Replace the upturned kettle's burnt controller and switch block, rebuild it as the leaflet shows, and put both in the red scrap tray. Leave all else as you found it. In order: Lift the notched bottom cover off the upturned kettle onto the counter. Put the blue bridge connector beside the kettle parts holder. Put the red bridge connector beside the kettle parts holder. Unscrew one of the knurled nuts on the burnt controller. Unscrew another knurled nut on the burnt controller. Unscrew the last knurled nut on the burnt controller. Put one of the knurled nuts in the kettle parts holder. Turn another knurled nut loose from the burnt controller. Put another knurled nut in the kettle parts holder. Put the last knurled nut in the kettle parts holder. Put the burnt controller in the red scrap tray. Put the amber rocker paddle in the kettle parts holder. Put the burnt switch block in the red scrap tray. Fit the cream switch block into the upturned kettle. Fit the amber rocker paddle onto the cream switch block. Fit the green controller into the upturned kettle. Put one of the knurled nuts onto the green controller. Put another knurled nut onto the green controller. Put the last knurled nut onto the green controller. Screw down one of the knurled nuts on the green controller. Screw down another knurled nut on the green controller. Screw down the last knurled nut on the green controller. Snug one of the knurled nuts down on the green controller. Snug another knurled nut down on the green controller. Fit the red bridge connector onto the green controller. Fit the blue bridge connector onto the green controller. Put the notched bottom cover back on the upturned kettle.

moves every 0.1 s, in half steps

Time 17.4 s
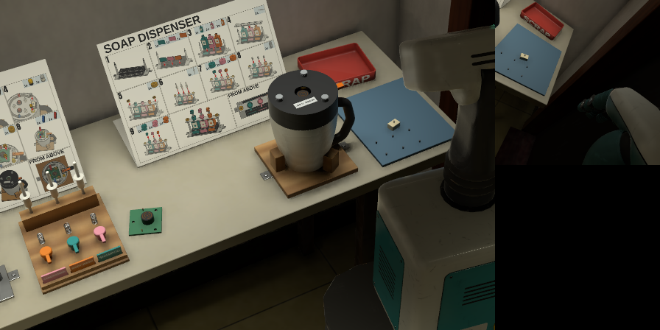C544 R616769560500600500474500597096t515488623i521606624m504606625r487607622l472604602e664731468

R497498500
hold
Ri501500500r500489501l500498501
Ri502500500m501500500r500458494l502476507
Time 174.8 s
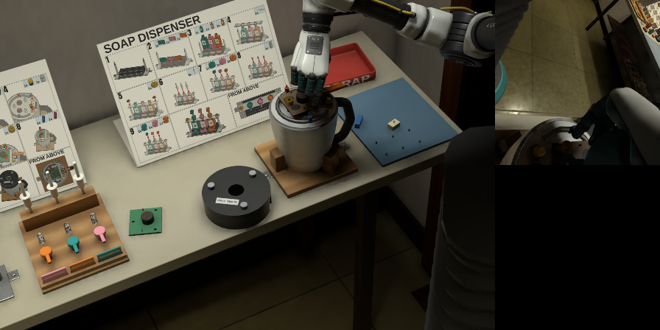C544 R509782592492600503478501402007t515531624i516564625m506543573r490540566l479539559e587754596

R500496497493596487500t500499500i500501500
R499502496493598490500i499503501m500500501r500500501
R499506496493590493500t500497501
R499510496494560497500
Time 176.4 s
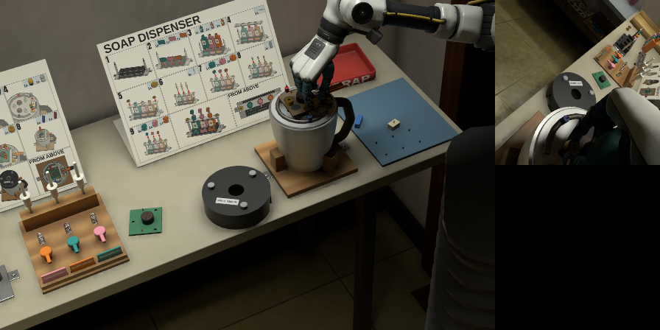C544 R509785592501600500421501439004t515533624i516560625m507544567r490540559l479540554e604751600

Ri501489496m500500497r500501497l500501498
hold
Rt503522492i503481492m500501498l500501499
Rt505533485i506471485r499502499
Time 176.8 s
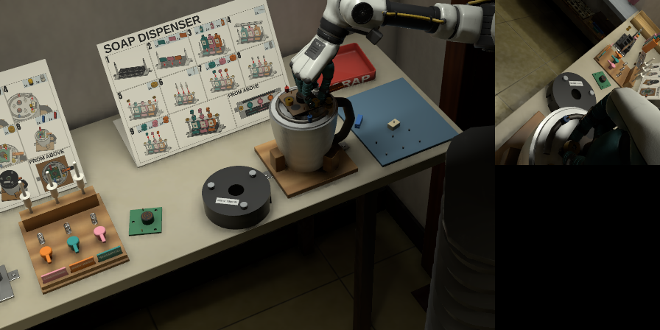C544 R509785592501600500421501438004t515533624i516559624m507544565r490541557l479541552e604751600

Rt505533484i506470484m500501498l500501499
Rt505534484i506469484
Rr500501499
hold
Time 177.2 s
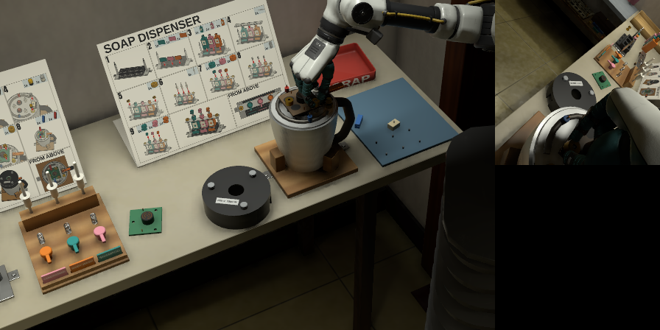C544 R509785592501600500421501438003t514534624i516559624m507545563r490543556l478542551e604751600

hold
R499498499501494499500
R500498497501486499500
R500498497500482500500
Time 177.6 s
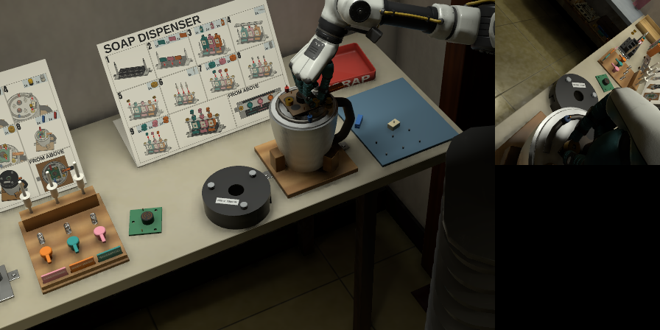C544 R509785592501600501425502434003t515534624i516559625m507545563r490543556l478542551e602752599

R500498497500480500500
R500498497500480500500
R500498497500480500500
R500498497500482500500
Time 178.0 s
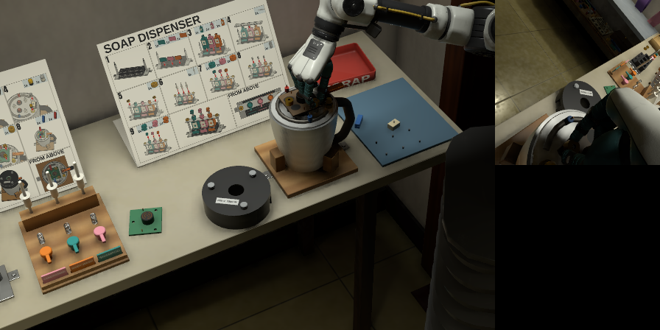C544 R509785592501600501435501424003t517534624i516559625m507545563r490543556l478542551e599752599

R500498497500484500500
R500498497500488500500
hold
hold
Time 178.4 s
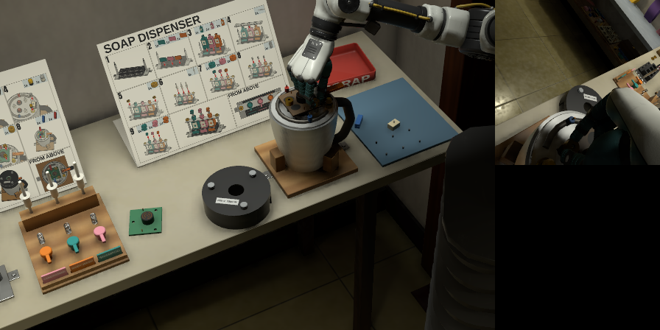C544 R509785592501600501440501420003t518534624i516559625m507545563r490543556l478542551e597753598

hold
R501498496500494500500
R501498496500486500500
R501498496500482500500
R501498496501480499500t500533484
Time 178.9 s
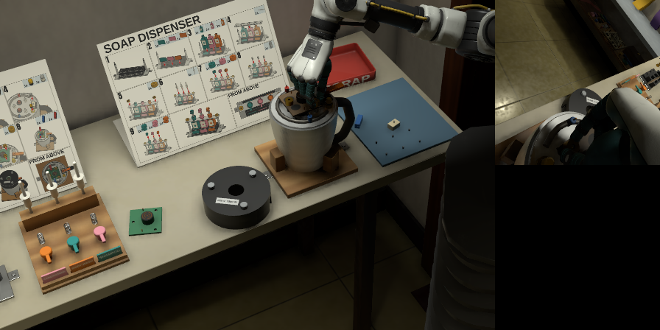C544 R509785592500600501446501416003t519534624i516559625m507545563r490543556l478542551e595754597

R501498496501480499500
R501498496500480500500
R501498496500480500500
R501498496500482500500t497533484i507469483
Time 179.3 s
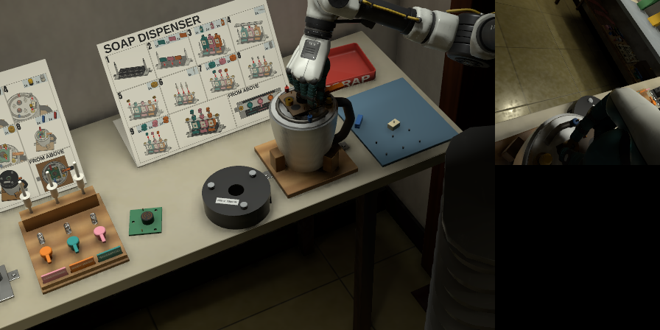C544 R509785592500600501457501410002t521534624i516559625m507545563r490543556l478542551e590755595

R501498496500488500500
hold
Rt495532484
hold
hold
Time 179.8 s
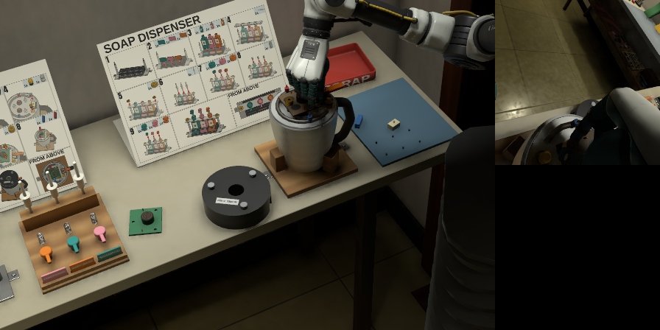C544 R509785592500600501462501408002t521535624i516559625m507545563r490543556l478542551e589755595

R504498496500490500500t494532484i507468482
R503498494500484500500
R501498496501480499500
R500498497501480501500t493532484
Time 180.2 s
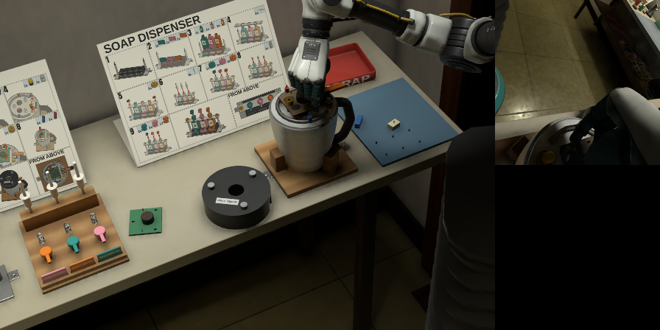C544 R510785592501600501472501404001t517535623i516557624m507545563r490543556l478542551e586756594

R494496500501480501500
R492496500500480500500
R490496499500486500500
R490496499
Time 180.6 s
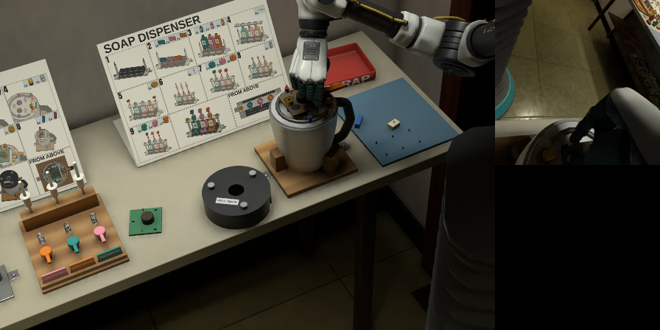C544 R510785592501600501482501402000t517536623i516557624m507545563r490543556l478542551e583756592

hold
hold
Rt498516494i503484493
R490494499501506501500t501500500i500500501
R492490500500540503500t500498500i500502500
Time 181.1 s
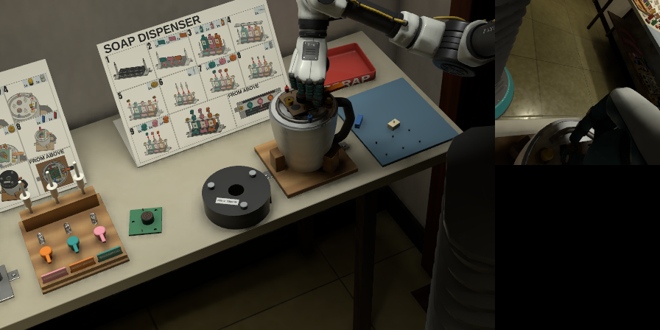C544 R510785592501600501479501402003t519533624i516559625m507545563r490543556l478542551e583756592

R494486500499576501500t499497500i500504500
R499488501499598501500
R501492499499598501500
R500498497500566503500
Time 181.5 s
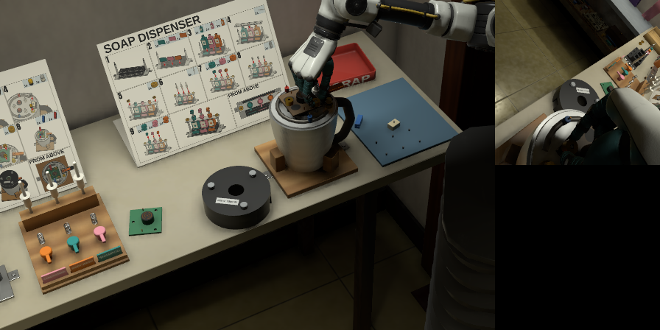C544 R509784592501600500425501433007t517532624i516562624m507545563r490543556l478542551e601751600

R496502499501530501500t499499500
R494504500
R496506499t498501501i499504501m499499511r500497510l501497509
R499502499501500499500t499503500i500499500l501497508
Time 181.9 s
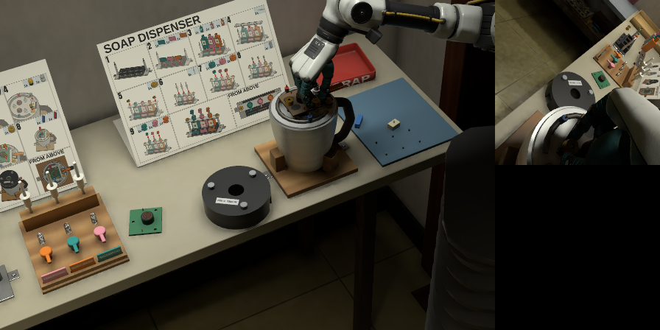C544 R509785593501600501421501439008t516531624i516564625m506543568r490541561l479539555e604751600

Rt499509498i500493499m500500506r500499505l500499504
Rt500513496i501488497m500500497r500501497l500501498
Rm500500497r500500497l501500497
Rt501513496i502489496m500500497r500500497l501501498
Rm500500497r500500497l501501498
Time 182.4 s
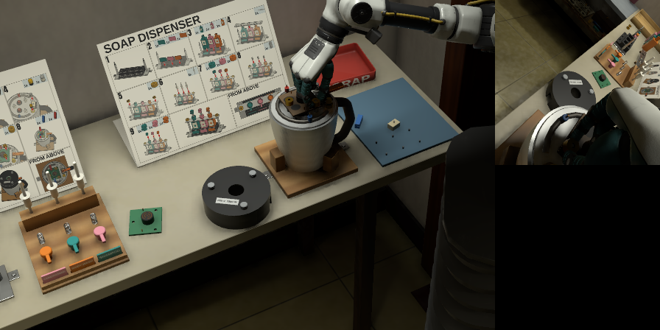C544 R509785593501600501421502439004t515534624i516561624m506544569r490540561l479539555e603751599

Rl500500498
Rm500500497r500501497l500500498
hold
Rt502513496m500500497r500501498l500501498
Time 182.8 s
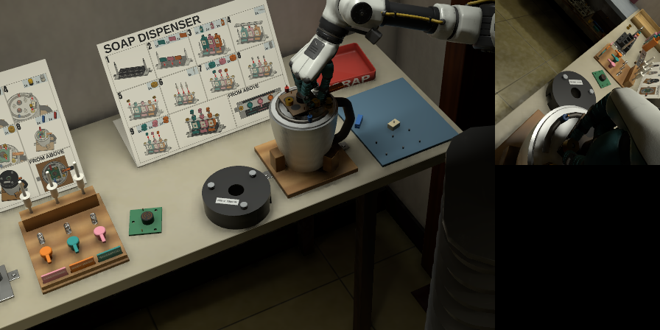C544 R509785593501600501421502439004t515534624i516561624m506544565r490541558l479540553e603751599

hold
Rt503521492i503481493m500501499r499501499l500501499
Rt505533484i506470485
R500498497500496500500t506537480i507466481
R500498497500490500500t506537480i507466481m500501500r500501499
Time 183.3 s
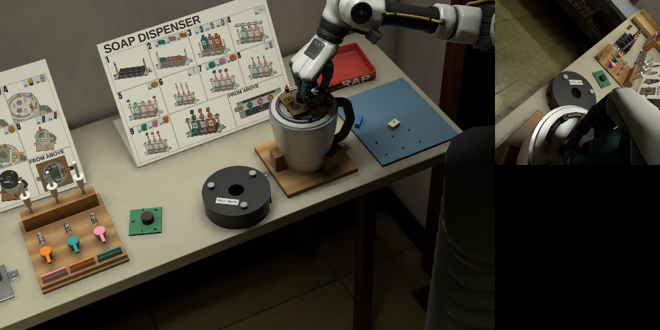C544 R509785593501600501422502438002t515535623i516560624m507545564r490542557l478541552e603751599

R497496497500484500500
R497496497500480500500m500500499
R499498496500480500500
R499498496500480500500
